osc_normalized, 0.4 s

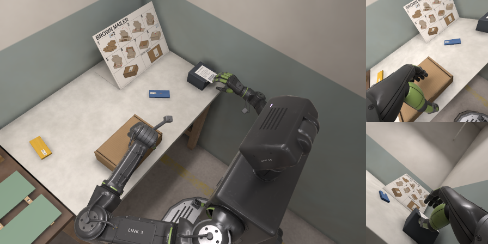R 367 -536 902, 86 5 -50, 49 14 86, 40, tips 14 19 125, 21 74 126, 4 74 125, -13 75 122, -28 77 109. L 433 -35 953, -19 -19 -96, -94 32 12, 79, tips 15 0 125, 21 -94 126, 4 -93 126, -12 -94 122, -27 -93 108. Base. Camera 120 381 1883, 22 -52 -83, -82 -55 13

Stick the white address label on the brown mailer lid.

[-0.169, -0.288, -0.033, 0.135, -0.158, -0.217, 0.16, 0.000, 0.000, 0.000, 0.000, 0.000, 0.000, 0.000, 0.000, 0.000, 0.000, 0.000, 0.000, 0.000, 0.000, 0.000, 0.000, 0.000, 0.000, 0.000, 0.000, 0.000, -0.64, 0.000, 0.000, 0.000, 0.000, 0.000, 0.000, 0.000, 0.000, 0.000, 0.000, 0.000, 0.000, 0.000, 0.000, 0.000, 0.000, 0.000, 0.000]
